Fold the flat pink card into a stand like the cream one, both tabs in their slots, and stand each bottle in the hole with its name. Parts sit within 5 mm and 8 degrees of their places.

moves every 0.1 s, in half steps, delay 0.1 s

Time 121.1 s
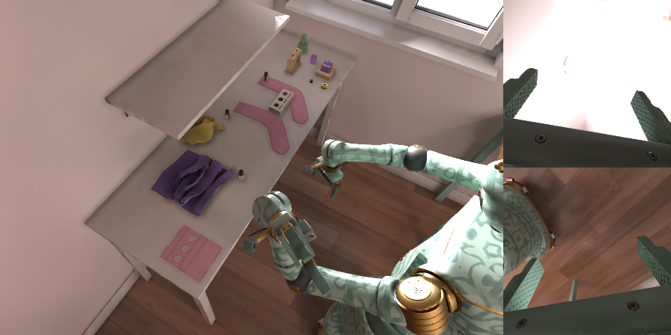C556 R579787422502600496453504588110e650736420 L534653300533447422543582463110e541744316

L520624771357506495500
L568682757366504515500e517526396
L618688703395502541500e507506444
L639658643428502560500e497496485
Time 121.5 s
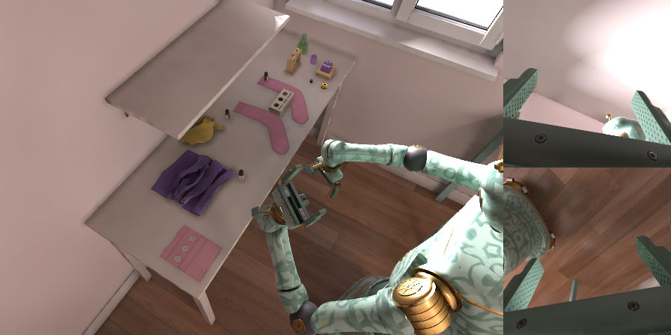C556 R579787422502600496453504588110e650736420 L546682363540409512538504407110e545755289

L632638603447502566500e492490507
L618636580458502568500e490488513
L603640565463502567500e488488516
L585644552466502566500e488488516
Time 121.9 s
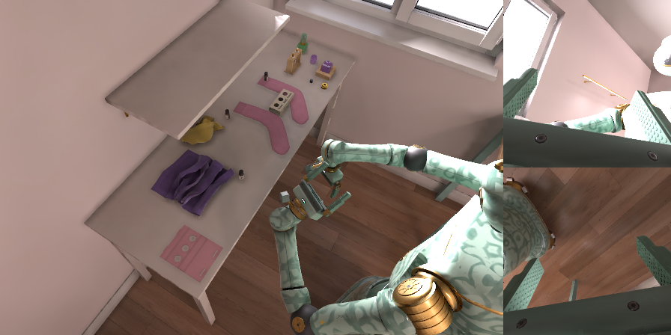C556 R579787422502600496453504588110e650736420 L571709382572442537538488408110e544754291

L567646539469502565500e489488515
L550642529471502562500e491488516
L535634520476502558500e491488516
L522626513479500555500e492490514
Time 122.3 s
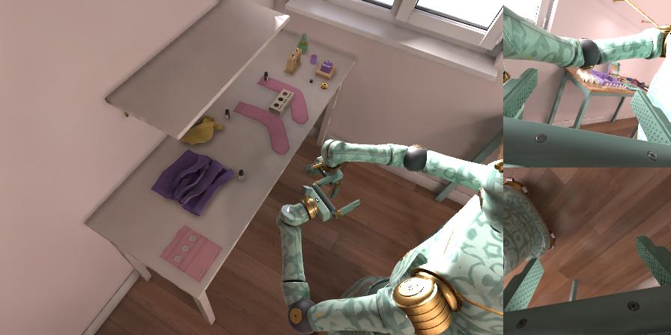C556 R579787422502600496453504588110e650736420 L588745392590496544543487411110e543752296

L509614508481500552500e493490512
L500600504484500546500e494490510
L493588500487500541500e494492510
L489576498489500535500e495494509
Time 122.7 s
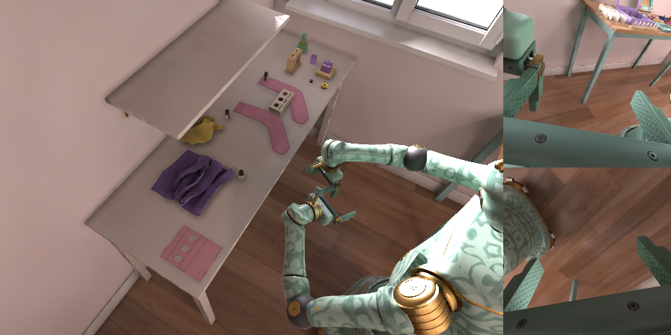C556 R579787422502600496453504588110e650736420 L590767394586530542546493412110e542750297

L488560497492500530500e496494507
L489548498494500526500e497494505
L490536497495500520500e497496505
L492524498497500512500
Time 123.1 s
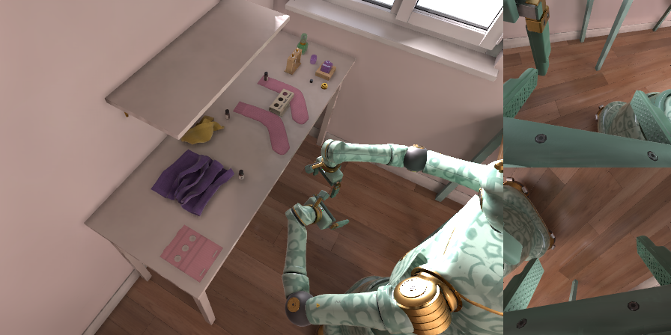C556 R579787422502600496453504588110e650736420 L587782393576552540547498412110e541749299

L496512500498500508500
hold
L501500498
hold
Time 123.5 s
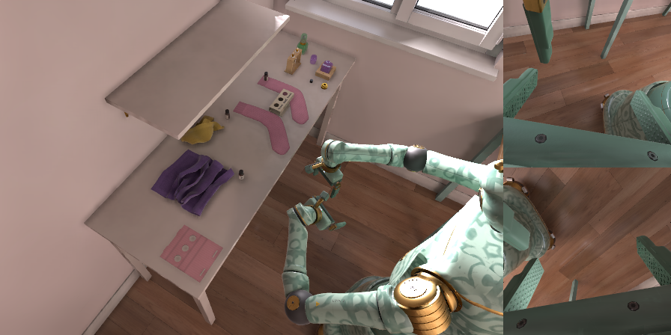C556 R579787422502600496453504588110e650736420 L586785393572558539547500412110e541749299

hold
hold
B501501501
B503502503
B505504505
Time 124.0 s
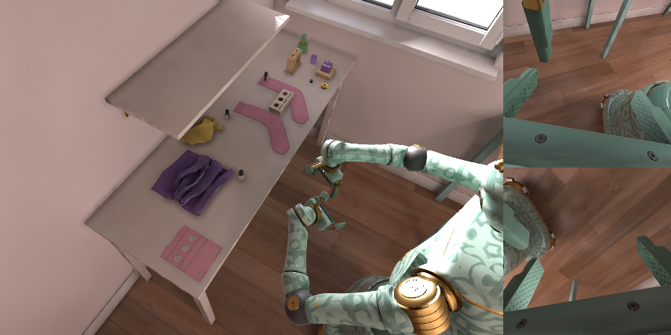C556 R578787422502600496453504588110e650736420 L586785393572558539547500412110e540749299

B506506506
B508507508
B510508510
B512510512
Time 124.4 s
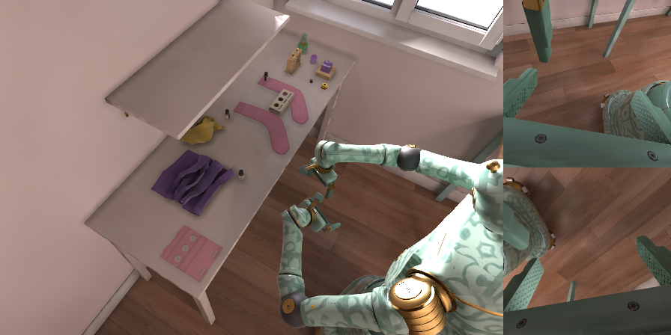C556 R571787420502600496451504587110e642736421 L579785392571558541550500413110e536749297

B514512513
B515513515
B516514516
B518515518
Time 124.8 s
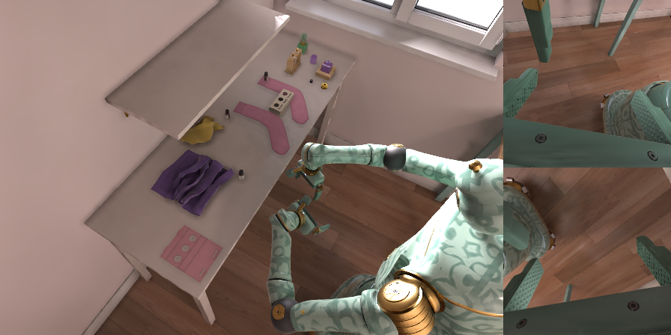C556 R559787418502600496447504585110e632736421 L568786390569558543553500415110e530749294

B519516519
B520518520
B522519521
B523519523
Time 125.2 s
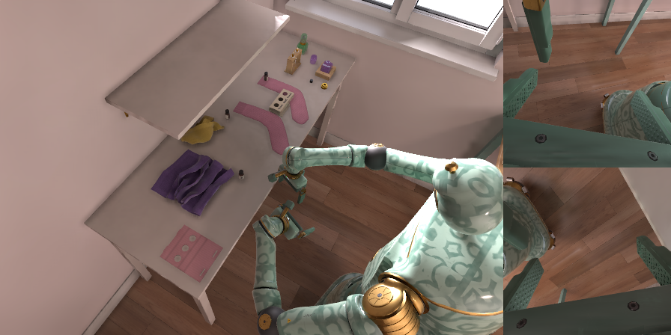C556 R540787413503600497442504581110e610736421 L551785385566558548559500419110e518749286

B523520524
B524521524
B525522524
B525522525
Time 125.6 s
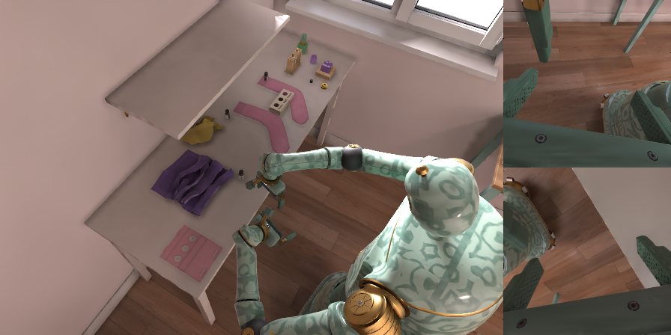C556 R521787407503600497437504577110e594736420 L534785380563558552564500423110e510749280

B525522526
B525522526
B526522526
B526523526
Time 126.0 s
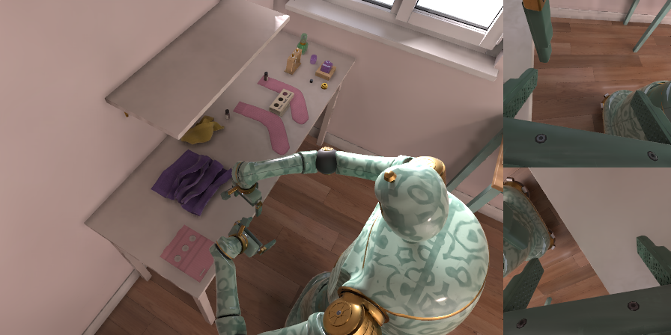C556 R500787398503600497431504572110e572736417 L515785372559558557570500428110e498749271

B525523525
B525522525
B525521525
B524521524
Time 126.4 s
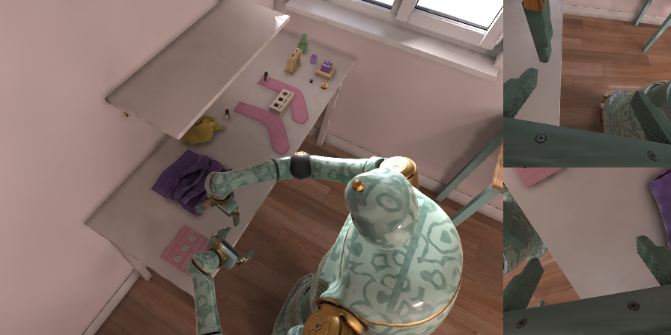C556 R476787386503600497425504565110e543736410 L493785361553558562576500435110e485749258

B523520523
B522519522
B522519522
B521518521
